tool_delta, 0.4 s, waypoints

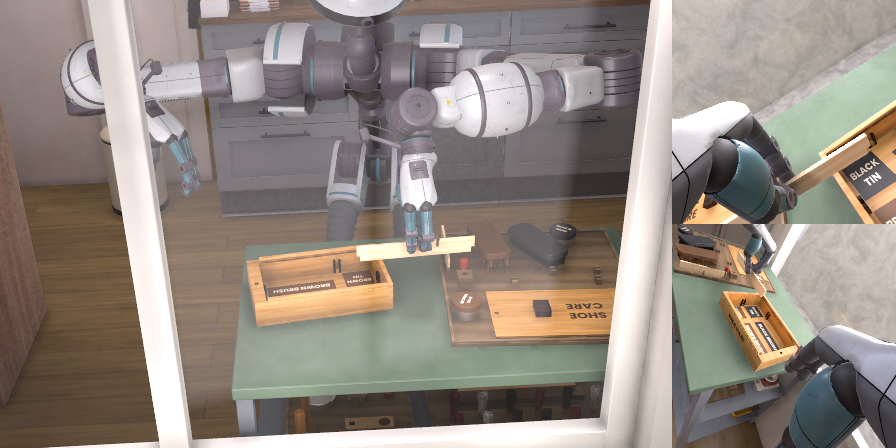R -367 795 1731, 0 100 0, 72 0 -69, 119, tips 21 -14 152, 30 130 154, 6 130 155. L 119 886 1581, 1 100 -2, -11 2 99, 0, tips 22 -47 153, 29 -67 154, 6 -67 155. Camera 1002, -2 47 88, 100 4 0

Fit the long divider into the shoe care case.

R500500500500500500500t500500500m500500500 L667514507502500496500t501487496i500510497m500504498
